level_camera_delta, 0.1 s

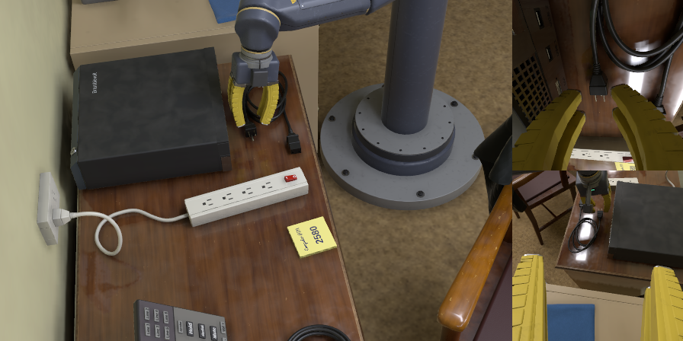R -162 947 1481, 20 67 -72, -98 8 -21, 110. L -77 1176 1154, -12 97 -22, 96 17 21, 34. Camera 1225, -4 76 65, 100 6 0

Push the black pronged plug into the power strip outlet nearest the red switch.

R500500500 L498517498501500501499
